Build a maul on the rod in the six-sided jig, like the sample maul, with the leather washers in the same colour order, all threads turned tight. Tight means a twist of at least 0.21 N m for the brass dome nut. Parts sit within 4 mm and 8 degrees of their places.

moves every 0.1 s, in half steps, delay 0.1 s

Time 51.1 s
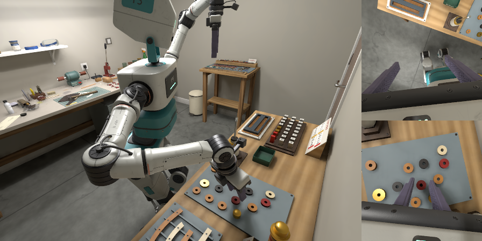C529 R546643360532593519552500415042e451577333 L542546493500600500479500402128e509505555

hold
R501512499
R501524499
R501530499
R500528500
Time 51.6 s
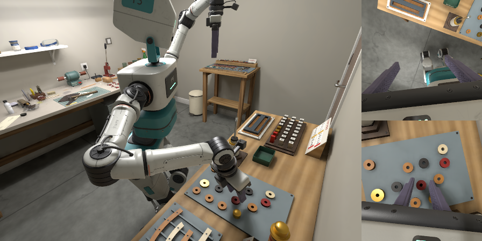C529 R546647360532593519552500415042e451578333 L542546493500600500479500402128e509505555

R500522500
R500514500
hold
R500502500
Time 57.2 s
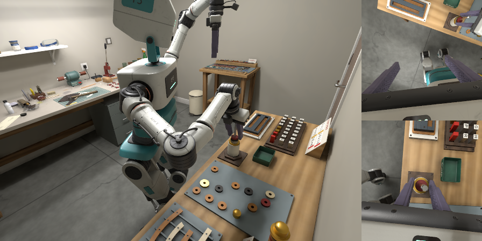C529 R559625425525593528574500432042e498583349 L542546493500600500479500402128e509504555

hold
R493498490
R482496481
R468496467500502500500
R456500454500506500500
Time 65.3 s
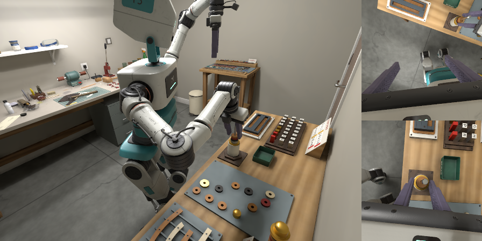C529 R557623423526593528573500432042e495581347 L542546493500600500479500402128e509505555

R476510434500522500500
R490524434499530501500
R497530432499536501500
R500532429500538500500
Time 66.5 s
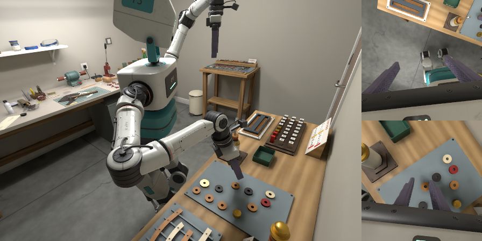C529 R551639379537593506513501401042e463581334 L542546493500600500479500402128e509505555

R500518489
R500506497500500500500
hold
hold
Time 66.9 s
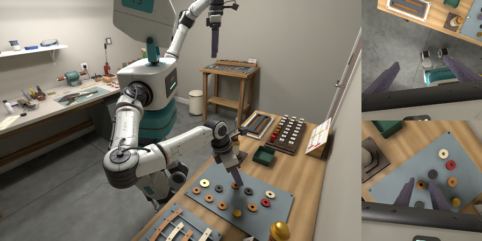C529 R550643376537593504511500401042e461582334 L542546493500600500479500402128e509505555

R501510499
R503522500
R501530501
R500530500
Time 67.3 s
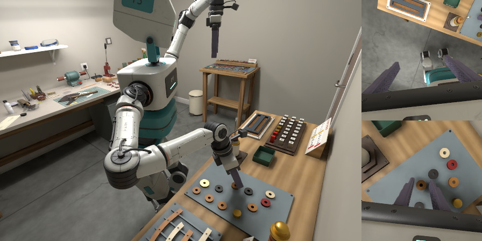C529 R551648376537593504511500401042e462583334 L542546493500600500479500402128e509505555

R499522499
R500512500
hold
R500502500
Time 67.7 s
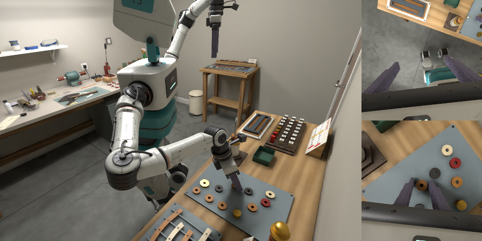C529 R551651376537593504511500401042e461584334 L542546493500600500479500402128e509505555

R500500500500500500460
R500500500500500500460
R500500500500500500460
R500500500500500500464
hold
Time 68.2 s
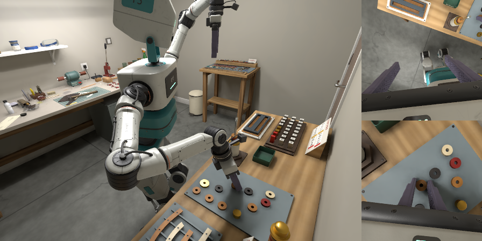C529 R551651376537593504511500401031e461584334 L542546493500600500479500402128e509505555

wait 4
R500488500
R500470500
R502444507500496500500
R504426520500490500500e513480498
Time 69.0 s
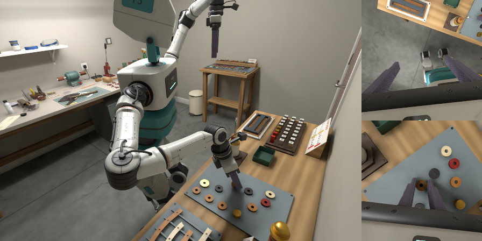C529 R551648376537593504511500401031e461583334 L542546493500600500479500402128e509505555

R507418537500480500500e524482500
R509418552500470500500e538486506
R511420559501466501500e547488508
R511422562501466501500e554486512
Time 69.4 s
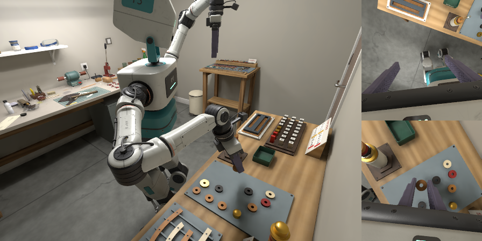C529 R552631384537593509525500403031e466579335 L542546493500600500479500402128e509505555

R511422562500466500500
R511422562500466500500
R511424562500464500500
R511424562500464500500
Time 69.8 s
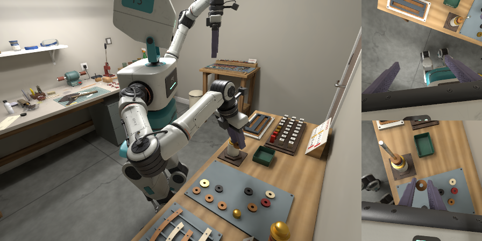C529 R554611399532593520553500415031e483575339 L542546493500600500479500402128e509505555

R511428565500468500500
R510436569500472500500
R513458575500480500500
R514482576501488499500
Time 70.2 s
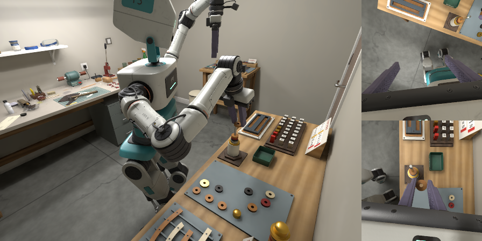C529 R556597412527593526570500428031e494570345 L542546493500600500479500402128e509505555

R511498559
R507504537
R503512517
R502520504
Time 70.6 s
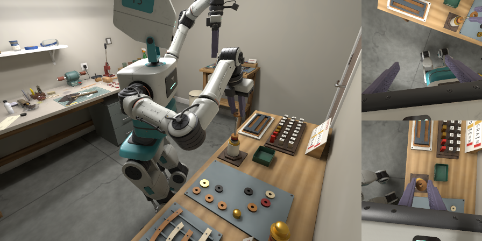C529 R559595425526593527574500432031e503568352 L542546493500600500479500402128e509505555

R500522500
R500520500
R500512500
hold
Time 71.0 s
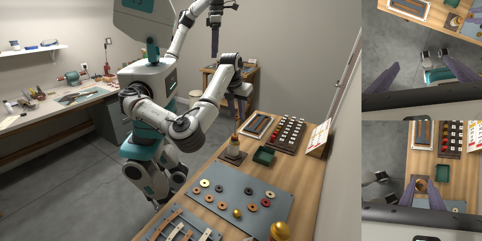C529 R559600425526593528573500432031e502571352 L542546493500600500479500402128e509505555

hold
R500512500
R500528500
R500550500
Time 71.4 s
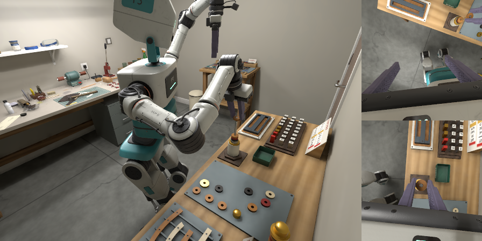C529 R559601425526593528573500432031e502572352 L542546493500600500479500402128e509505555

R500570500
R500574500
R500564500
R500544500
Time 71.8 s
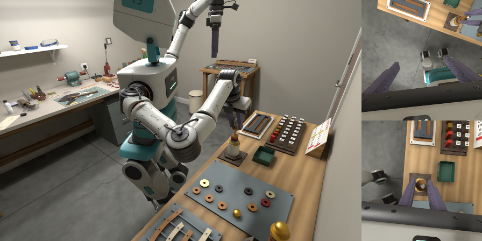C529 R559615425526593528573500432031e500578350 L542546493500600500479500402128e509505555

R500526500500500500511
R500512500
hold
hold
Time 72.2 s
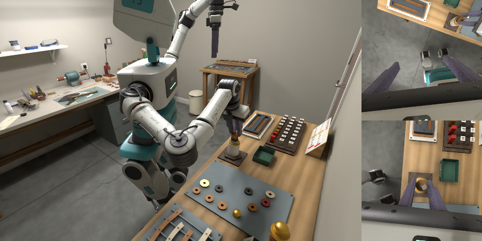C529 R559621425526593528573500432031e498582350 L542546493500600500479500402128e509505555

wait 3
R500500500
hold
hold
R491496489
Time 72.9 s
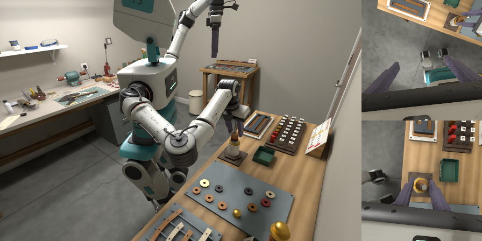C529 R559622425526593528573500432042e498582350 L542546493500600500479500402128e509505555

R479494475
R476494456500502500500
R482498440500504500500
R506512426500508500500
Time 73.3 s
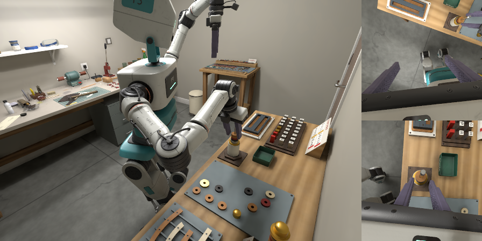C529 R555620416527592527572500431042e490581344 L542546493500600500479500402128e509505555

R531526417499512501500
R545532411500514503500
R549534409500514500500e475500488
R549534409499514499500
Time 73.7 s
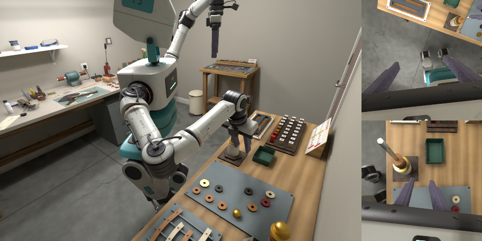C529 R562626400528593525566501425042e484582341 L542546493500600500479500402128e509505555

R547534408499516499500
R548536410500516500500
R548536410500514500500
R545538416499512499500
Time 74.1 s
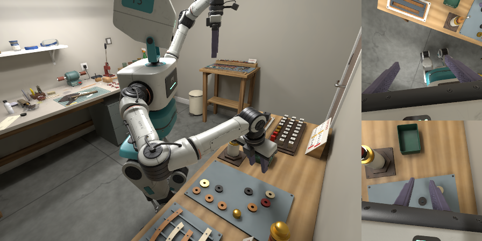C529 R572634379530593522558501418042e482583340 L542546493500600500479500402128e509505555

R538540426499512499500
R524536451
R512528475
R505516491
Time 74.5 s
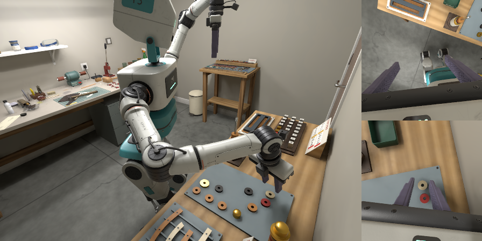C529 R579642366532593520552501415042e484585341 L542546493500600500479500402128e509505555

R501506499
hold
hold
R500510500
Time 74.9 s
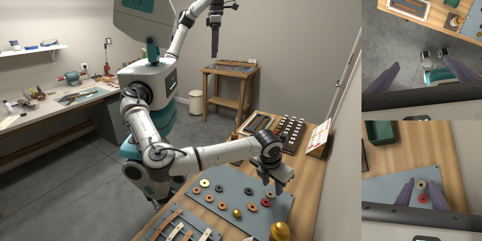C529 R579643365532593520552500415042e484586342 L542546493500600500479500402128e509505555

R500522500
R501530501
R500530500
R500522500
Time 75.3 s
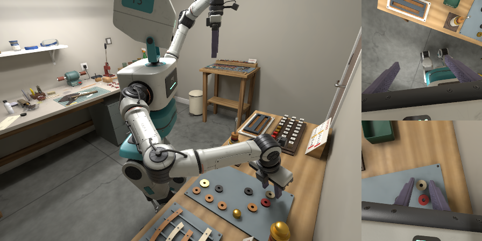C529 R580649365532593520552500415042e484588342 L542546493500600500479500402128e509505555

R500512500
R500506500
hold
hold
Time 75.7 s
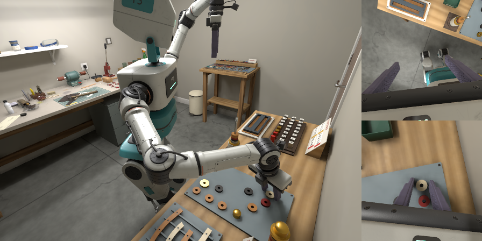C529 R580651365532593520552500415042e484589342 L542546493500600500479500402128e509505555

R500500500500502500460
R500500500500502500460
R500500500500500500460
hold
R500500500500500500471
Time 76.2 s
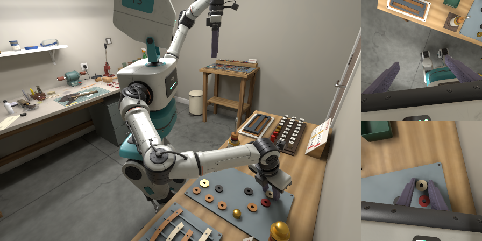C529 R580651365532593519552500414029e483589342 L542546493500600500479500402128e509505555

hold
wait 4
R500486500
R500466503
R496438513500498500500
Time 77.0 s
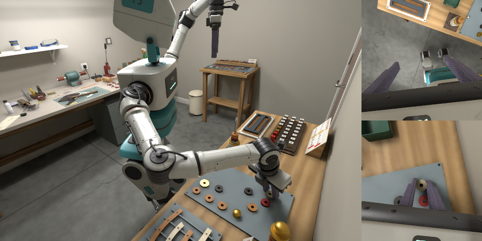C529 R580650365532593519552500414029e483588342 L542546493500600500479500402128e509505555

R490418529500494500500
R482416549500490500500
R476422567500488500500
R473426576501488501500
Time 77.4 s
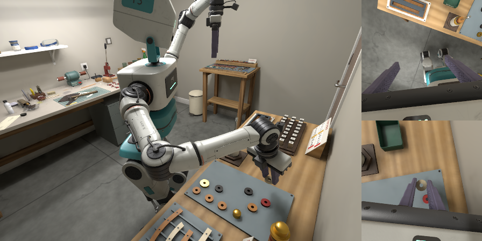C529 R577634371532593521555500417029e484583341 L542546493500600500479500402128e509505555

R475426577501488501500
R475426577501486501500
R473426579501486501500
R473428576500486500500
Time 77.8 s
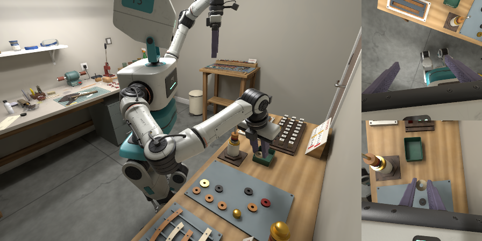C529 R572617388530593524563500422029e487578342 L542546493500600500479500402128e509505555

R475428577500486500500e533468517
R473428579501488501500e539462523
R472434580500488503500
R471456585500492500500
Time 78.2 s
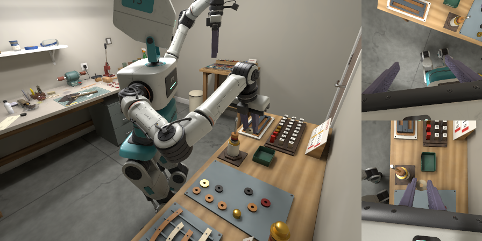C529 R566601406527593526570500429029e494571346 L542546493500600500479500402128e509505555

R471478585500494500500
R477494566
R488504543
R495514520
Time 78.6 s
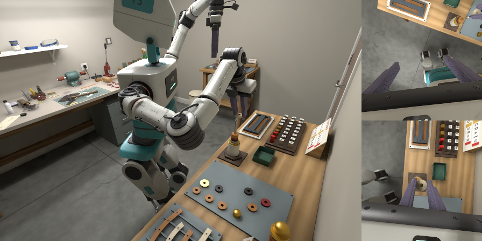C529 R560595423525593527574499432029e502567352 L542546493500600500479500402128e509505555

R499520504
R499522499
R500520500
R500512500
